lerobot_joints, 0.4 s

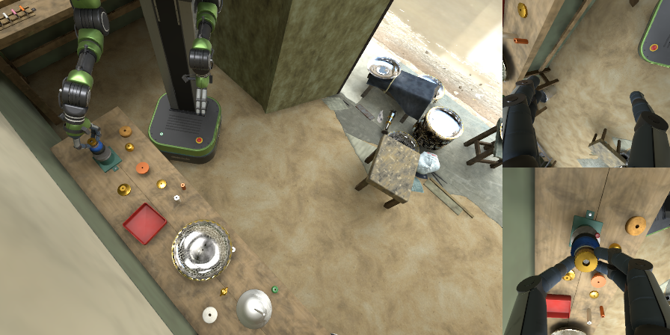R joints -12 15 81 -21 -63 -146, 615 -145 176, -2 0 -100, -95 31 2, 24, tips 0 -23 144, 12 19 145, -12 19 146. L joints 6 -26 120 0 -109 0, 329 246 157, 43 4 -90, -90 -9 -43, 126, tips 0 75 145, 12 -74 147, -12 -74 147. Torso joints 813. Base. Camera 1081 479 1226, -41 2 -91, -14 99 9
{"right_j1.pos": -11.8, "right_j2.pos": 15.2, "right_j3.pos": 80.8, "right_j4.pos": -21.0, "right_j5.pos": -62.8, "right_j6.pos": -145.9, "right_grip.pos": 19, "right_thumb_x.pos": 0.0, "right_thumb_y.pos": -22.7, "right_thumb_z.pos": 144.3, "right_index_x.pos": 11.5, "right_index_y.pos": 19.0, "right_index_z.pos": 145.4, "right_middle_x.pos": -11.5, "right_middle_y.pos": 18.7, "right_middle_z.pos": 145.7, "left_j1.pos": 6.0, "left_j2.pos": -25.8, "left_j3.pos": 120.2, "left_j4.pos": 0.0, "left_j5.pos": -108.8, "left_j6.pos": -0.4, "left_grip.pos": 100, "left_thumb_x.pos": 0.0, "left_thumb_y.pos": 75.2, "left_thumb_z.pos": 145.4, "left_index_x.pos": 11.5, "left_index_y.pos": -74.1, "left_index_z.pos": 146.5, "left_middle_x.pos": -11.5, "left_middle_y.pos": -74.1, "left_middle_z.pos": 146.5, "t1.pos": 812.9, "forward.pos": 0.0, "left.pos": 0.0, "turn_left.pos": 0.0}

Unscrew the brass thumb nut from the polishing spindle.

{"right_j1.pos": -13.0, "right_j2.pos": 16.1, "right_j3.pos": 79.5, "right_j4.pos": -27.2, "right_j5.pos": -66.1, "right_j6.pos": -134.7, "right_grip.pos": 25, "right_thumb_x.pos": 0.0, "right_thumb_y.pos": -27.0, "right_thumb_z.pos": 144.5, "right_index_x.pos": 11.5, "right_index_y.pos": 23.0, "right_index_z.pos": 145.7, "right_middle_x.pos": -11.5, "right_middle_y.pos": 22.5, "right_middle_z.pos": 146.0, "left_j1.pos": 6.0, "left_j2.pos": -25.7, "left_j3.pos": 120.2, "left_j4.pos": 0.0, "left_j5.pos": -108.8, "left_j6.pos": -0.3, "left_grip.pos": 100, "left_thumb_x.pos": 0.0, "left_thumb_y.pos": 75.2, "left_thumb_z.pos": 145.4, "left_index_x.pos": 11.5, "left_index_y.pos": -74.1, "left_index_z.pos": 146.5, "left_middle_x.pos": -11.5, "left_middle_y.pos": -74.1, "left_middle_z.pos": 146.5, "t1.pos": 813.0, "forward.pos": -0.1, "left.pos": 0.1, "turn_left.pos": 0.0}
